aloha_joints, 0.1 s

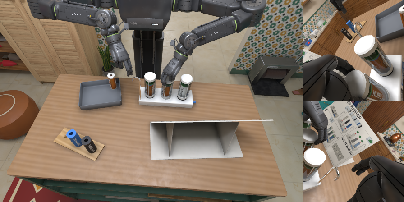R joints 104 46 -96 128 71 -63 54, 448 -61 248, -1 0 -100, 82 57 -1, 74, tips 13 -4 105, 20 82 106, 5 83 105, -8 33 56, -18 32 50. L joints 107 61 -117 133 63 -46 43, 425 137 164, -2 1 -100, -76 65 2, 49, tips 12 -8 105, 19 -69 105, 4 -69 105, -8 -35 48, -18 -34 43. Torso joints 741. Base. Camera 1012 85 775, -59 -3 -80, -6 100 2
[1.865, 1.056, -2.045, 2.329, 1.098, -0.803, 0.756, 0.61, 0.012, -0.008, 0.105, 0.019, -0.069, 0.105, 0.004, -0.069, 0.105, -0.008, -0.035, 0.048, -0.018, -0.034, 0.043, 1.816, 0.799, -1.677, 2.229, 1.240, -1.102, 0.944, 0.92, 0.013, -0.004, 0.105, 0.020, 0.082, 0.106, 0.005, 0.083, 0.105, -0.008, 0.033, 0.056, -0.018, 0.032, 0.050, 0.741, 0.000, 0.000, 0.000]

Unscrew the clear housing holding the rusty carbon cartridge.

[1.792, 0.918, -1.965, 2.429, 0.826, -1.262, 1.564, 0.42, 0.019, -0.051, 0.091, 0.017, -0.045, 0.100, 0.005, -0.046, 0.098, -0.008, -0.035, 0.048, -0.018, -0.034, 0.043, 1.819, 0.801, -1.676, 2.232, 1.242, -1.104, 0.945, 0.92, 0.013, -0.004, 0.105, 0.020, 0.082, 0.106, 0.005, 0.082, 0.106, -0.008, 0.033, 0.056, -0.018, 0.032, 0.049, 0.740, 0.000, 0.000, 0.000]
